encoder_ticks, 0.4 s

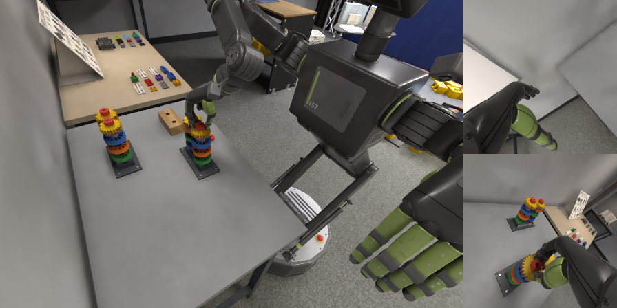R joints 126 23 -114 107 -87 99 -48, 456 -138 180, 0 1 -100, 53 -85 0, 16, tips 14 31 124, 24 64 126, 6 60 125, -10 40 60, -21 40 54. L joints 117 71 -74 112 89 -97 40, 417 327 309, 0 0 -100, -100 0 0, 96, tips 15 12 123, 21 -106 124, 4 -106 125, -13 -107 122, -28 -104 102. Torso joints 337. Base. Camera 669 310 565, -42 -57 -71, -84 53 7
3486,2311,753,3271,1056,3173,1507,16,14,31,124,24,64,126,6,60,125,-10,40,60,-21,40,54,3380,2855,1204,3317,3066,942,2505,96,15,12,123,21,-106,124,4,-106,125,-13,-107,122,-28,-104,102,337,0,0,2048

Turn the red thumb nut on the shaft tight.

3462,2186,670,3009,1338,3297,1877,1,17,44,121,22,55,123,6,56,123,-10,41,57,-21,41,52,3379,2855,1203,3320,3066,943,2508,96,15,12,123,21,-106,124,4,-106,125,-13,-107,122,-28,-104,102,338,0,0,2048
